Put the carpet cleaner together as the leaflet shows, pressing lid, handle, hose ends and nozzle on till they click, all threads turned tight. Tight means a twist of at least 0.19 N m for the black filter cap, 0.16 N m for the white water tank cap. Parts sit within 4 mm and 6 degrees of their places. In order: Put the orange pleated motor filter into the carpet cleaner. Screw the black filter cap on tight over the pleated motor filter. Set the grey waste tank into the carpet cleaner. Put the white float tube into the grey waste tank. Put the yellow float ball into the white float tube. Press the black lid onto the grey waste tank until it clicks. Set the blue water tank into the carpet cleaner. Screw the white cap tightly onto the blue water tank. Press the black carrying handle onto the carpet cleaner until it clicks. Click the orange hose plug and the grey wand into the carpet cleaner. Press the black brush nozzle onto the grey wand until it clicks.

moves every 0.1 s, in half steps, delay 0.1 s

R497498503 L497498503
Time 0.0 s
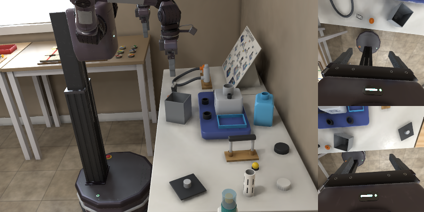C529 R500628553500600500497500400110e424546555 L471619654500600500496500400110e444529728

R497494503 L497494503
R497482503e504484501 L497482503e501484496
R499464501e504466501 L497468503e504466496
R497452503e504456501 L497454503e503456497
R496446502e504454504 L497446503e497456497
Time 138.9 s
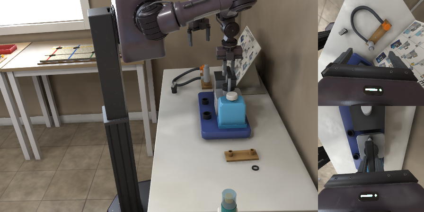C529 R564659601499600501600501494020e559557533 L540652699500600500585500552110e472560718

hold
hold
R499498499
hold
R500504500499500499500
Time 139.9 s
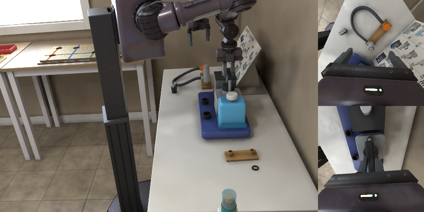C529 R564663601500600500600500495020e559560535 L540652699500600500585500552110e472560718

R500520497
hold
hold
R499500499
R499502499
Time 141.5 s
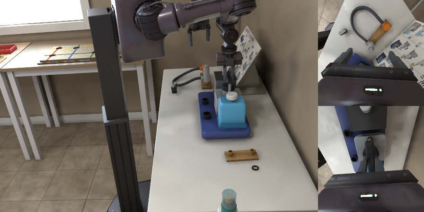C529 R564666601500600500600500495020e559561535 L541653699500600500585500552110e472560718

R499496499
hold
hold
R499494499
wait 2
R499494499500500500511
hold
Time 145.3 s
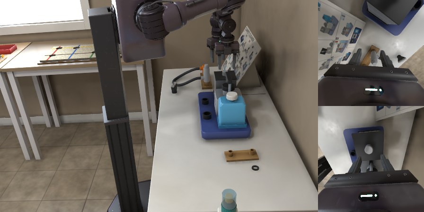C529 R567663628500600500600500495057e555563561 L563670670499600500412499453056e506571706

L512512478500438500500
L515510478500436500500
L513514477500438500500
L512518478501440499500
L509514484501454499500
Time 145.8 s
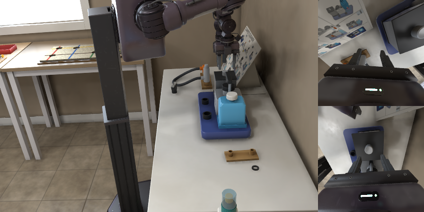C529 R566663628500600500600500495057e555563561 L567675665499600500453499412056e511577702

L504506490500478500500e514502488
hold
hold
hold
hold
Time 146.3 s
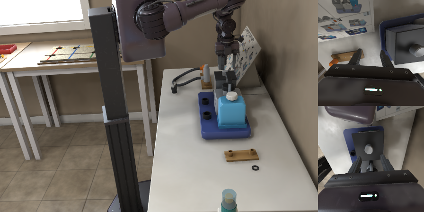C529 R566663628500600500600500495057e555563561 L568676663500600500467500405056e512577701

hold
R498500496
R500500494
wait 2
R497498497
hold
B500505500
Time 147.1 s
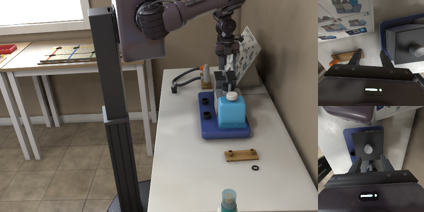C529 R567663628500600500600500495057e555563561 L568676663500600500467500405056e512577701

B499514500
B498524499
B498533499
B497541500
B496547500
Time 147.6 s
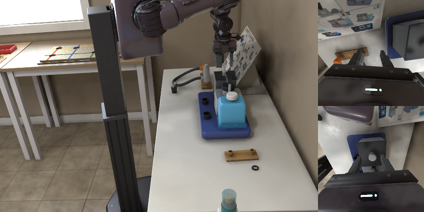C529 R563663641500600500600500495057e551563574 L565676676500600500467500406056e508577715

B496551500
B497553500
B497554499
B496552499
B496550500
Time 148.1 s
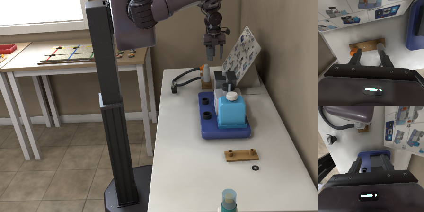C529 R555663669500600500600500494057e543563602 L557677705500600500467500406056e501577742

B497545500
B497539499
R500498494500500500500 B497531499
B498522500
B500512500
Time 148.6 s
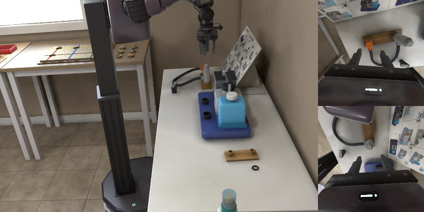C529 R549663689500600499600500494057e538563621 L551677724500600500467500406056e495577761

hold
hold
hold
hold
hold
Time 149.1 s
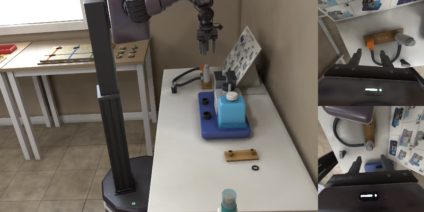C529 R550663688500600500600500494057e538563622 L552676723500600500467500406056e495577762

hold
hold
hold
hold
R498524496 L497532497
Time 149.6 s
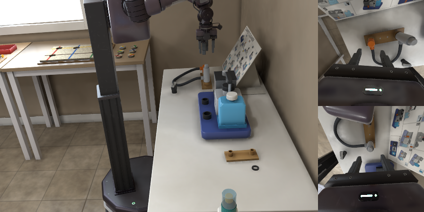C529 R549663689500600500600500494057e537563622 L551676724500600500467500406056e495577762

R496548499 L494566497499500499500
R494560500 L493586499
R497558500 L494584500500500497500
R498558496 L496572499
R497558497 L497554497e512526481
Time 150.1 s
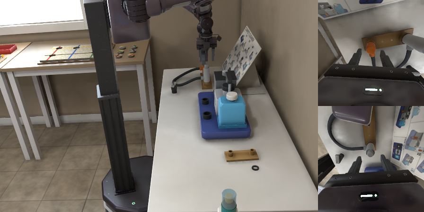C529 R549679689500600499600500494057e537573625 L550697725500600499467499406056e497588759

R497558497501498499500 L498544496e512520481
R497558497 L498536496
R497554497 L499520499
R496548499
R497528497
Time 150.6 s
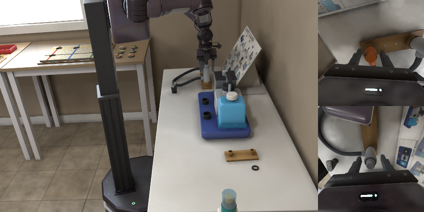C529 R549694689500600500600500495057e535583628 L550705724501600499467499406056e498592756

L497498497
hold
R498498496500500500466 L497498497500500500466
hold
hold
hold
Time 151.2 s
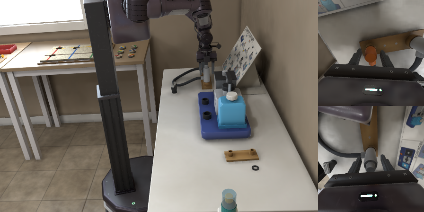C529 R549696689500600500600500495057e535584629 L550705724501600499467499406056e498592756

hold
hold
hold
hold
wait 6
R499462499 L497462500
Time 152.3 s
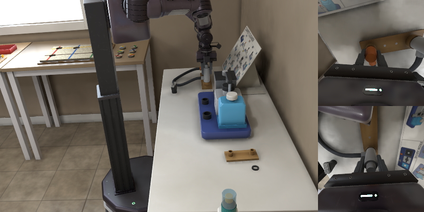C529 R549696689500600500600500495034e535584629 L550705724501600499467499406032e498592756

R498426496 L497426497
R497406483500498500500 L495406485500496500500
R495404468500496500500 L490404469501494501500e500458508
R500414445500492500500 L488414445501490501500e515462492
R502428425500486500500 L488428425501484501500
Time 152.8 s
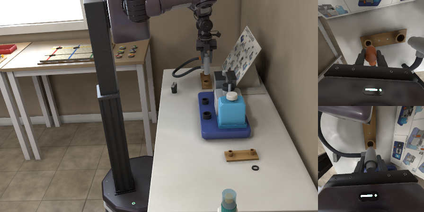C529 R549673683501600500600499499034e540569617 L549683718501600499471500404032e496581761

R504436414499484501500 L487434414500482503500
R503438412499484501500e504448422 L484438411500482503500e534476466
R503438415499484501500e497448421 L483438413500482500500e540452458
R504440419500484500500e492454421 L484438417500482500500e539436449
R503448432500484500500 L485446428500484500500e534442449
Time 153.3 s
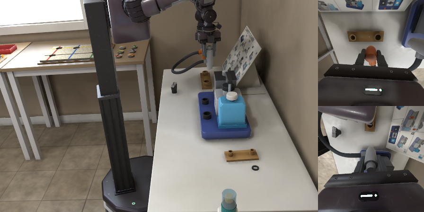C529 R551656660501600500599499514034e540555594 L546666695501600500488500401032e505571751

R502458445499488501500 L487458444501488501500e524456460
R500476470499494501500 L493478469e513478477
R500492492 L497492492499498501500e504492493
hold
R499500504500500500500
